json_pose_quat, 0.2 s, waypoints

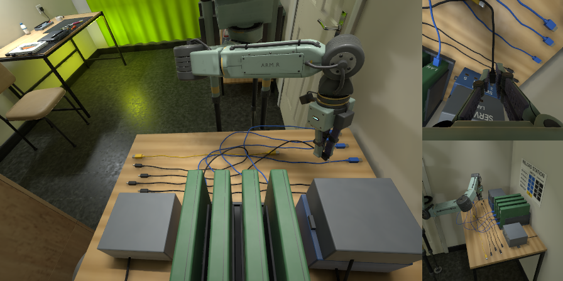R 723 126 141, 15 7 -99, -39 92 0, 12. Camera 1054 -142 592, -67 -5 -74, 5 99 -11
{"arm": {"position": [0.723, 0.126, 0.141], "rotation": [0.082, -0.199, 0.976, 0.018], "gripper": 0.012}}

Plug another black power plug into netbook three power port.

{"arm": {"position": [0.719, 0.062, 0.139], "rotation": [0.077, -0.135, 0.988, 0.011], "gripper": 0.000}}
